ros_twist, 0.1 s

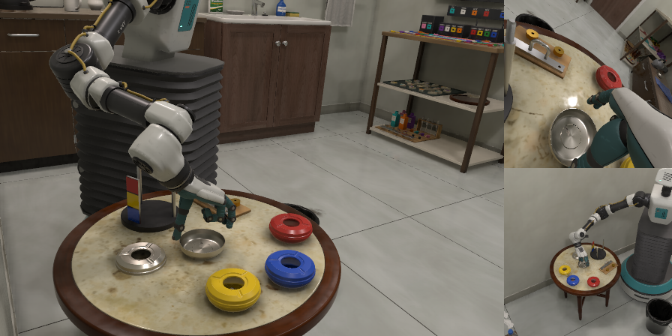R 438 -511 558, 1 1 -100, 59 80 2, 96, tips 15 -12 123, 24 106 124, 7 107 125, -10 40 66, -21 39 59. Base. Camera 791 -1237 1030, -30 87 -38, 93 35 6

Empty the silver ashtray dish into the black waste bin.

twist: {linear: {x: -0.001, y: -0.001, z: 0.007}, angular: {x: -0.01, y: 0.03, z: 0.79}}
gripper: {position: 0.096}
thumb: {thumb_x: 0.000, thumb_y: 0.000, thumb_z: 0.000}
index: {index_x: 0.000, index_y: 0.000, index_z: 0.000}
middle: {middle_x: 0.000, middle_y: 0.000, middle_z: 0.000}
ring: {ring_x: 0.000, ring_y: 0.000, ring_z: 0.000}
little: {little_x: 0.000, little_y: 0.000, little_z: 0.000}
cmd_vel: {linear: {x: 0.000, y: 0.000}, angular: {z: 0.00}}
